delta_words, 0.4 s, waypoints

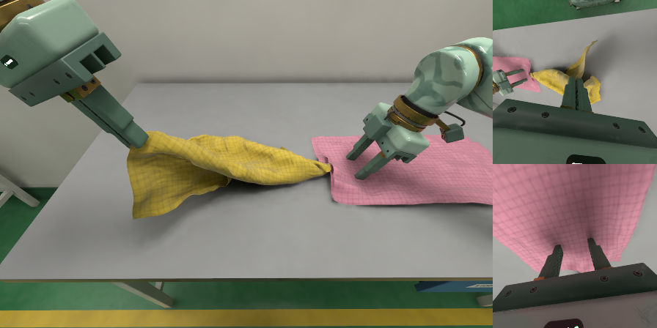R 245 329 295, -28 96 0, -1 0 -100, 46. L -138 159 189, 39 92 1, -89 37 28, 2. Base. Head 0 48. Camera 488, 0 74 67, 100 0 0

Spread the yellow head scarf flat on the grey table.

R down 3 tipaway 0 L left 1 near 3 tipnear 4 ccw 10 tipright 2 open 3 B500500500 E500500
